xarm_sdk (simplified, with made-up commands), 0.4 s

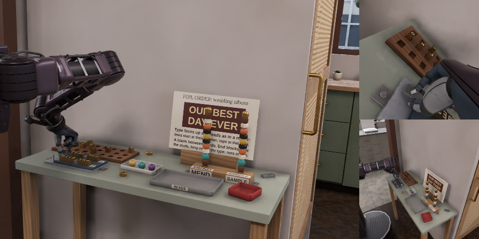R 436 79 21, 1 -6 -100, 99 16 0, 6, tips 13 26 104, 13 52 105, 6 37 54, -8 35 48, -18 35 44. Base. Camera -541 -975 462, 83 51 -21, 53 -85 5
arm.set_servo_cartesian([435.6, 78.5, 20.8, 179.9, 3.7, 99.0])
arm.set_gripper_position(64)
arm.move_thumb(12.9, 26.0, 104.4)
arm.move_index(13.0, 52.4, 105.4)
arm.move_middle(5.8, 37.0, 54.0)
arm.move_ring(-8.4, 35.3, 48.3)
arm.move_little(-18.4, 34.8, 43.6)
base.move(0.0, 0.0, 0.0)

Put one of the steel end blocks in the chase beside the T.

arm.set_servo_cartesian([435.6, 78.6, 20.9, 179.9, 3.7, 99.0])
arm.set_gripper_position(84)
arm.move_thumb(12.9, 23.7, 104.5)
arm.move_index(12.8, 54.8, 105.5)
arm.move_middle(5.8, 37.0, 53.8)
arm.move_ring(-8.5, 35.1, 48.5)
arm.move_little(-18.4, 34.8, 43.7)
